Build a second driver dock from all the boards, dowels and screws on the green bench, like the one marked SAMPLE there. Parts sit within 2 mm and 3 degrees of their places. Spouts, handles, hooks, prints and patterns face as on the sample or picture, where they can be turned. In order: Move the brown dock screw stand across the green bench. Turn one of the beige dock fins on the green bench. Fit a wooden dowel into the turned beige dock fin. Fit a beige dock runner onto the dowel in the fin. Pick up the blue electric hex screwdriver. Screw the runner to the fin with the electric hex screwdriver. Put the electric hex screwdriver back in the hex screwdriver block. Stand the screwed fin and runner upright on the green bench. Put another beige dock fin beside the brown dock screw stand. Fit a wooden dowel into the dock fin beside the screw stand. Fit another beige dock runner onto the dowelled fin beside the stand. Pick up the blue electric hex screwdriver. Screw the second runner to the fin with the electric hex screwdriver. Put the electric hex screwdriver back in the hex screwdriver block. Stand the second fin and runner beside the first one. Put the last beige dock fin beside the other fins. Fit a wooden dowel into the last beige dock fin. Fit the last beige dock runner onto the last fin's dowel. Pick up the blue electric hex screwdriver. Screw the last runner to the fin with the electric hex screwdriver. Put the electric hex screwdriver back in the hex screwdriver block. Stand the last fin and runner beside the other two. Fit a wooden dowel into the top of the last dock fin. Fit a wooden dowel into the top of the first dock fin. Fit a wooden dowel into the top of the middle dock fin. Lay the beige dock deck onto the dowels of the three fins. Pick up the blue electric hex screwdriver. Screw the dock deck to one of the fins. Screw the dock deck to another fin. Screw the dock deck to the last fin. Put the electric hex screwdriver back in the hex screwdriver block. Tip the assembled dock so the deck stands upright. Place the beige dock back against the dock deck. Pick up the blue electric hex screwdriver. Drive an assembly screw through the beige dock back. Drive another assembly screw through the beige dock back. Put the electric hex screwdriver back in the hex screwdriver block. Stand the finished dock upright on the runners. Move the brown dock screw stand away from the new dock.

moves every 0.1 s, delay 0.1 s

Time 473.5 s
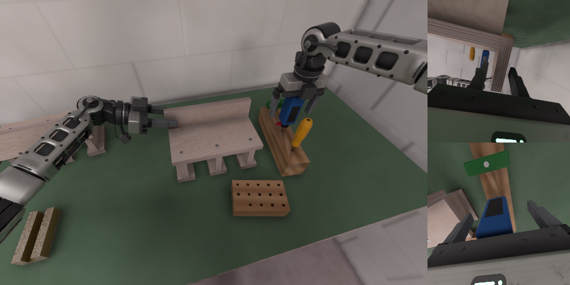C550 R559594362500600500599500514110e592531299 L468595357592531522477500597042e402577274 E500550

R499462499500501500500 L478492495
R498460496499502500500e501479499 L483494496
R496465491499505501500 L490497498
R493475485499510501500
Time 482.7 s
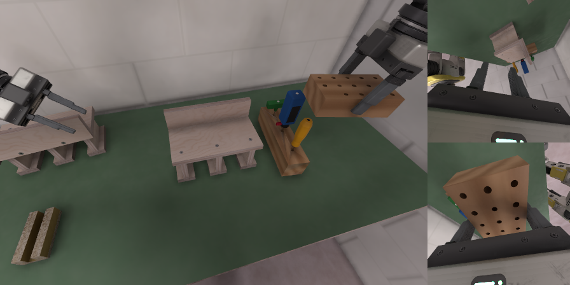C550 R570560335474597500499500400090e618521272 L420576333575566498542455579042e380557264 E500550

L517504505512513510500
L516507504511513510500
L515510504511512510500
L512513504512512509500
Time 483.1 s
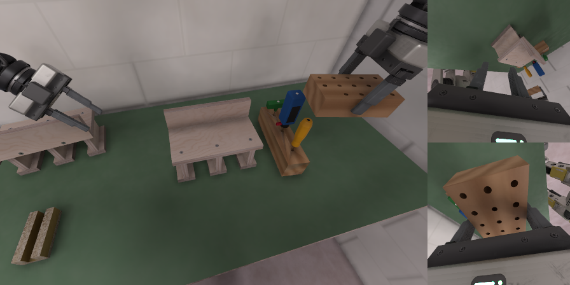C550 R570561335474597500499500400090e618521272 L427578335563578497563451561042e383558268 E500550

L509514503511511509500
L506514503509510508500
L503511502507507506500
L501507501504505503500
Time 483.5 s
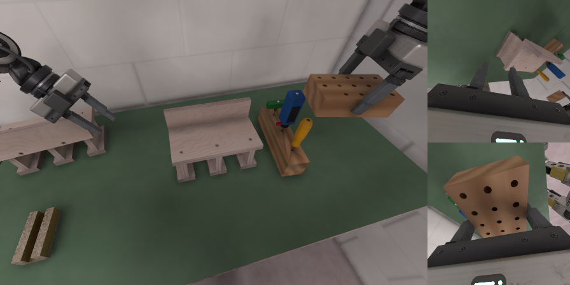C550 R570561335474597500499500400090e618521272 L430584336553585500577452543042e384559269 E500550

L500503499502502501500
L500501500
hold
hold
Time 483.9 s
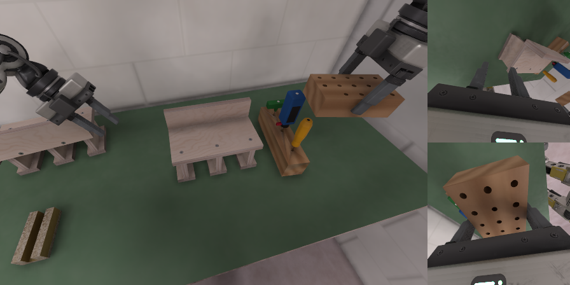C550 R570561335474597500499500400090e618521272 L431585336551586501579453539042e384559269 E500550

hold
B500500503
B499500509
B499500515
B498500521
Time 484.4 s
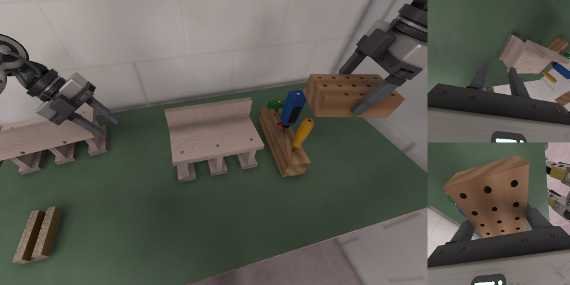C550 R570561335474597500499500400090e617521273 L431585336551586501579453539042e383559268 E500550

B498500527
L499500499 B497500533
R499498500 B497500539
B496500544
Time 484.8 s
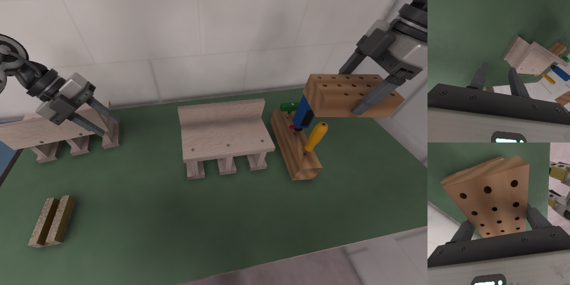C550 R570561335474597500499500400090e617521274 L430585336551586501579453539042e383559267 E500550

B496500549
B496500554
B495499560
R499499500 B495499564
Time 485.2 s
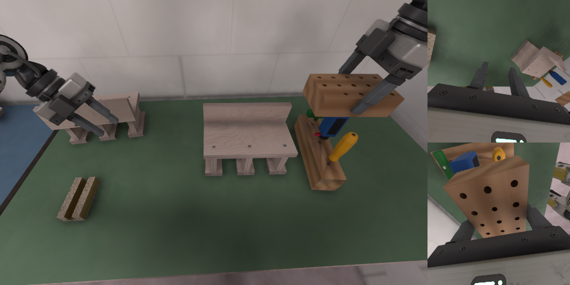C550 R569560335474597500499500400090e617521275 L430585336551586501579452539042e382559266 E500550

L499500499 B495500568
B494500571
B494500575
B494499578
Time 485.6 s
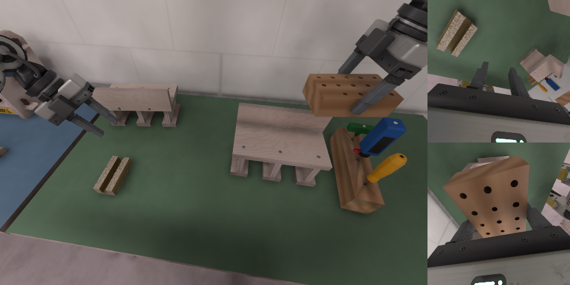C550 R569561335474597500499500400090e616521276 L430585336551586501579452539042e382559265 E500550

B494499581
B493500583
B493500585
R499498500 B493500586
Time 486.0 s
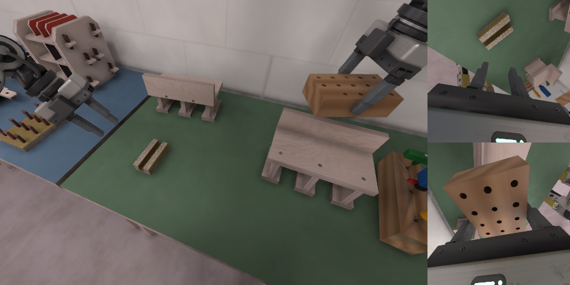C550 R569561335474597500499500400090e616521276 L430585336551586501579452539042e382559264 E500550

B493499587
B493499587
B493499587
B493500587
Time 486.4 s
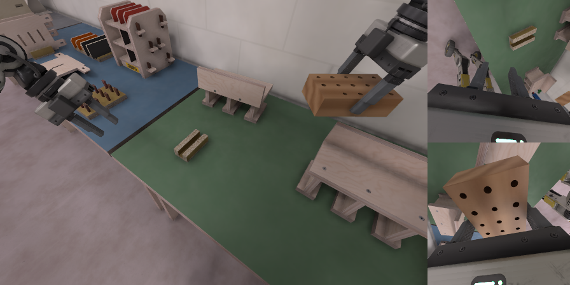C550 R569560335474597500499500400090e616521276 L430585336551586501579452539042e382559265 E500550

B493500586
B493499585
B493499583
B493500580
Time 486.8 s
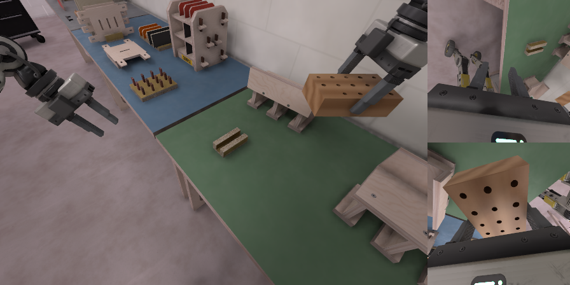C550 R569560335474597500499500400090e616521276 L430585336551586501579452539042e382559265 E500550

B494500577
B494499575
B494499572
R501499499 B495500568
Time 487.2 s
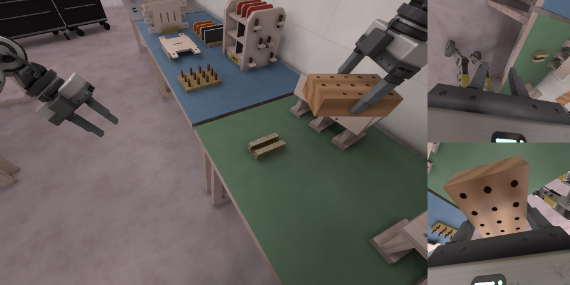C550 R569560335474597500499500400090e616521275 L430585336551586501579452539042e382559265 E500550

B495500563
B495500559
B496500554
B496500549
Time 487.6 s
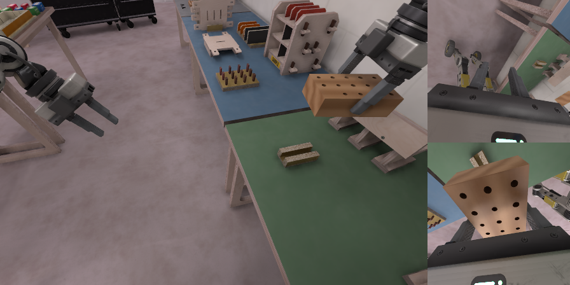C550 R569560335474597500499500400090e617521275 L430585336551586501579452539042e382559266 E500550

R501499500 B496500544
L501500500 B497500539
B498499533
B498499527
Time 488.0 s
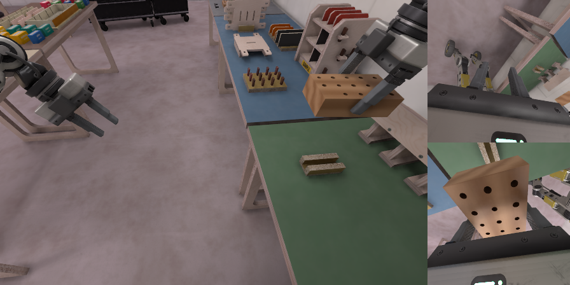C550 R569560335474597500499500400090e617521274 L430585336551586501579452539042e383559268 E500550

B498500520
B499501514
R500498499 L501500501 B499500508
L501500501 B498500503
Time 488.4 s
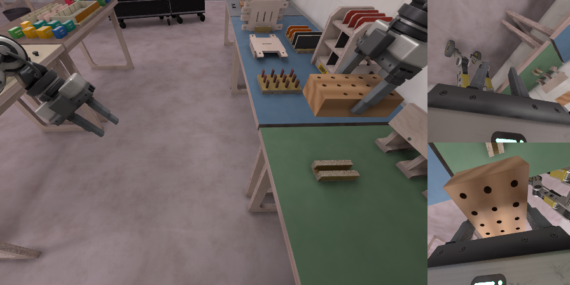C550 R569560335474597500499500400090e618521273 L430585336551586501579452539042e384559269 E500550

B492500500
B482500500
B470500500
B460500500
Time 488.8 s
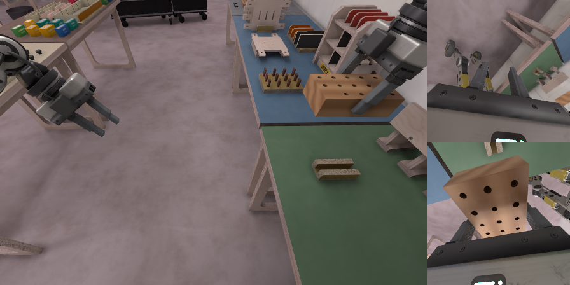C550 R570561334474597500499500400090e618521270 L431585336551586501579453539042e384559267 E500550

B451500500
B443500501
B437500501
B434500501
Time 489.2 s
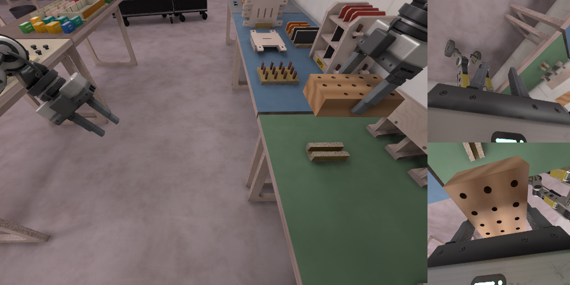C550 R570560335474597500499500400090e618521269 L431585336551586501579453539042e384559265 E500550

B432500500
B432500500
B433500500
B437500501
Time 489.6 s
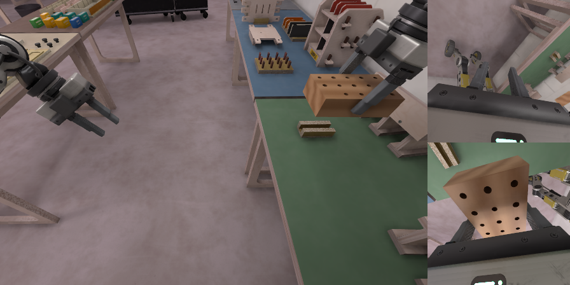C550 R570560335474597500499500400090e618521269 L431585336551586501579452539042e384559266 E500550

B442500501
B449500500
B457500500
B467500500
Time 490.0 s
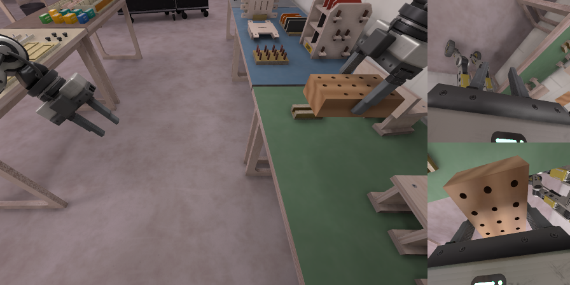C550 R570560335474597500499500400090e618521271 L431585336551586501579452539042e384559267 E500550

B478500500
B489500500
B501500499
B514500495
